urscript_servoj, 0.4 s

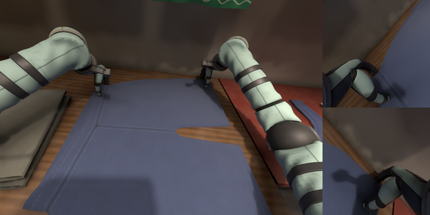R joints 89 53 -21 60 70 -96 52, 794 -366 772, -1 0 -100, 98 -22 -1, 60, tips 13 3 104, 17 75 106, 4 76 105. L joints 106 38 -52 66 81 -88 61, 773 63 773, 0 0 -100, -97 22 0, 60, tips 13 -3 104, 17 -76 105, 4 -76 105. Torso joints 30. Base. Head -14 17. Camera 333 -23 1092, 68 -24 -69, -22 -97 11
servoj([1.5492, 0.9304, -0.3711, 1.0475, 1.2303, -1.6703, 0.9088]) # right
rq_move(67) # right
set_thumb([0.013, 0.003, 0.104]) # right
set_index([0.017, 0.075, 0.106]) # right
set_middle([0.004, 0.076, 0.105]) # right
servoj([1.8427, 0.6606, -0.9053, 1.1584, 1.4055, -1.5384, 1.0685]) # left
rq_move(65) # left
set_thumb([0.013, -0.003, 0.104]) # left
set_index([0.017, -0.076, 0.105]) # left
set_middle([0.004, -0.076, 0.105]) # left
set_torso([0.030])
set_base([0.000, 0.000, 0.0000])
set_head([-0.2490, 0.2987])

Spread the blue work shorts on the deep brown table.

servoj([1.5376, 0.9348, -0.3697, 1.0642, 1.2285, -1.6668, 0.9150]) # right
rq_move(132) # right
set_thumb([0.014, 0.024, 0.103]) # right
set_index([0.017, 0.063, 0.106]) # right
set_middle([0.004, 0.069, 0.105]) # right
servoj([1.8384, 0.6644, -0.9059, 1.1674, 1.3990, -1.5341, 1.0724]) # left
rq_move(133) # left
set_thumb([0.013, -0.023, 0.103]) # left
set_index([0.017, -0.065, 0.105]) # left
set_middle([0.004, -0.069, 0.104]) # left
set_base([0.000, 0.000, 0.0006])
set_head([-0.2479, 0.3008])
